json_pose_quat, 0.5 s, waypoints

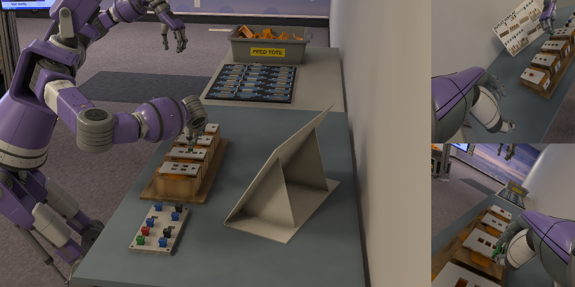R 477 -158 137, -8 26 -96, 26 94 23, 13, tips 15 32 124, 24 59 126, 6 61 125, -10 42 56. L 425 358 316, 0 0 -100, -77 64 0, 48, tips 15 -15 125, 24 -78 125, 6 -79 125, -10 -40 67. Base. Camera 441 -1828 843, 6 92 -39, 100 -7 0
{"right": {"position": [0.477, -0.158, 0.137], "rotation": [0.055, -0.125, -0.983, -0.126], "gripper": 0.013, "thumb": [0.015, 0.032, 0.124], "index": [0.024, 0.059, 0.126], "middle": [0.006, 0.061, 0.125], "ring": [-0.010, 0.042, 0.056]}, "left": {"position": [0.425, 0.358, 0.316], "rotation": [0.000, -0.423, 0.906, 0.001], "gripper": 0.048, "thumb": [0.015, -0.015, 0.125], "index": [0.024, -0.078, 0.125], "middle": [0.006, -0.079, 0.125], "ring": [-0.010, -0.040, 0.067]}, "base": [0.000, 0.000, 0.000]}

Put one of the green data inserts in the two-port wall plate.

{"right": {"position": [0.503, -0.030, 0.140], "rotation": [0.076, -0.123, -0.977, -0.159], "gripper": 0.000, "thumb": [0.017, 0.043, 0.121], "index": [0.022, 0.052, 0.124], "middle": [0.006, 0.057, 0.124], "ring": [-0.010, 0.043, 0.056]}, "left": {"position": [0.425, 0.358, 0.317], "rotation": [0.000, -0.423, 0.906, 0.000], "thumb": [0.014, -0.015, 0.125], "index": [0.024, -0.079, 0.125]}}
